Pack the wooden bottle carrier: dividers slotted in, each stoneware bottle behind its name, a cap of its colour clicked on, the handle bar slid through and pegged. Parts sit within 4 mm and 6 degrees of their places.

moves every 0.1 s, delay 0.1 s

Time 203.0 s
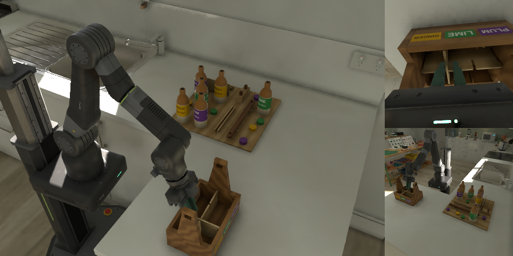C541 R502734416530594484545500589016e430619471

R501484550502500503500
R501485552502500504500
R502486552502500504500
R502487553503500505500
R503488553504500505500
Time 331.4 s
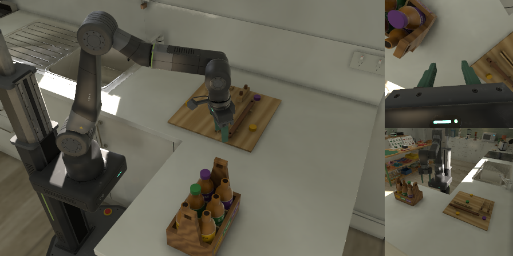C541 R527702470509600502470500595052e434619488

R523524540500500502500
R523524540500500502500
R523524540
R522523540500500501500
R522523540500501501500
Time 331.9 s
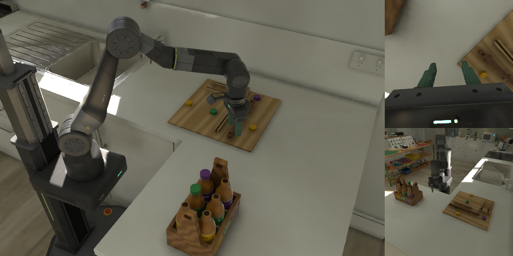C541 R541716492505600502471500596052e450627496

R522523541500501501500
R522522541500500501500
R521522541500500501500
R521523541500500501500
R521523541500500501500
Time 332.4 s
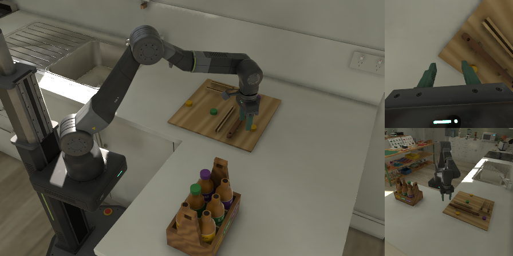C541 R554729515502600501472500596052e465639508

R521523540
R518521536500500500500
R514518530500500500500
R509514519
R504510510
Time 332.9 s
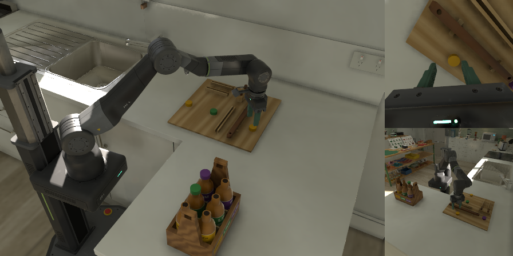C541 R565741536500600500472500596052e477656520

R501504503
hold
hold
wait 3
R498498499
hold
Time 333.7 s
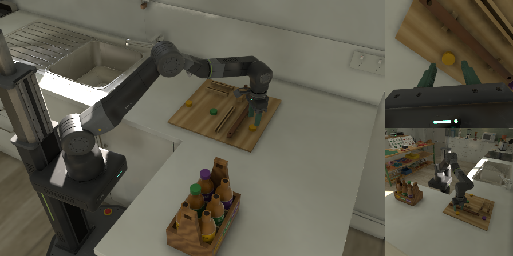C541 R566744538500600500472500596052e478659522

hold
R499499499
hold
R499500499
R499507499
R499514499
R498519499
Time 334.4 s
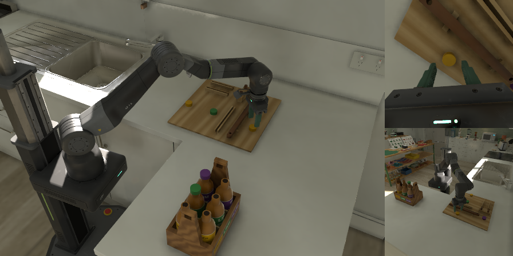C541 R566746538500600500472500596052e479660522

R498520500
R499516500
R499510500
R498504499
hold
